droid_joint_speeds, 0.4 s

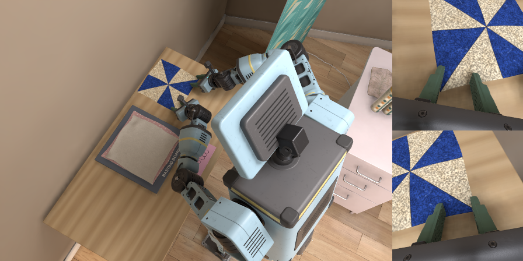R joints 96 47 -118 93 18 -35 -90, 598 -283 17, 70 9 -71, 13 -99 0, 41. L joints 62 -9 -69 63 -1 -65 -118, 571 -121 17, 69 -12 -71, -17 -99 1, 41. Torso joints 472. Base. Camera 84 522 1594, 20 -35 -91, -76 -64 8

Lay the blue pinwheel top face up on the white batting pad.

[0.02, -0.04, -0.04, -0.05, -0.01, 0.03, 0.04, 0.64, 0.01, -0.01, 0.00, -0.06, -0.01, 0.05, 0.00, 0.64, -0.002, 0.000, 0.000, 0.000]
